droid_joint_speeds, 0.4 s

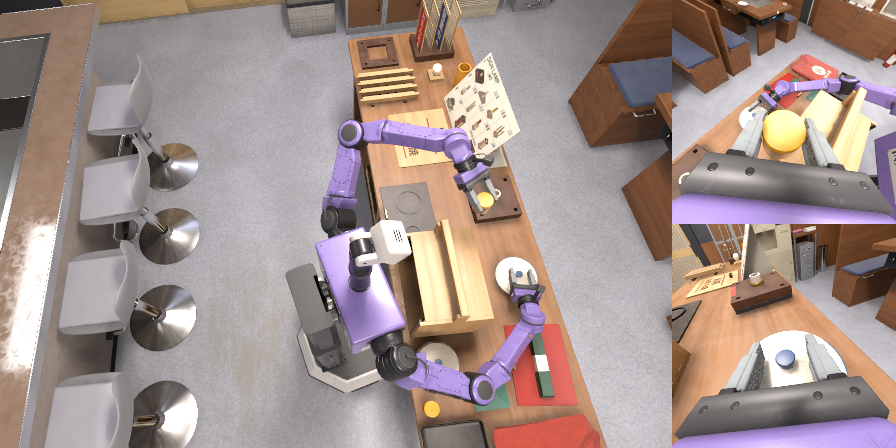R joints 58 37 111 67 124 43 -90, 678 -100 67, 42 84 -35, 89 -45 0, 58. L joints 137 53 70 99 133 65 -54, 504 85 449, 22 -81 -54, -97 -26 0, 52. Torso joints 694. Base. Camera -92 -312 1602, 11 39 -91, 94 -35 -4

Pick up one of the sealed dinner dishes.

[-0.02, -0.01, 0.03, -0.01, 0.02, 0.01, -0.04, 0.81, 0.00, 0.00, 0.00, 0.00, 0.00, 0.00, 0.00, 0.57, 0.000, 0.000, 0.000, 0.000]
